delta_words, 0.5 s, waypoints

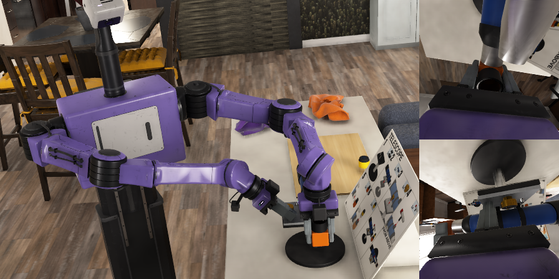R 122 908 1376, 72 70 -4, 6 0 100, 0. L 180 890 1235, 1 100 0, 100 -1 -5, 46. Base. Camera 1064, -5 43 90, 99 12 0

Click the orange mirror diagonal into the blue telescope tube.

R down 9 away 2 tipleft 1 open 1 L right 1 up 1 away 9 tipaway 1 close 10 B500500500
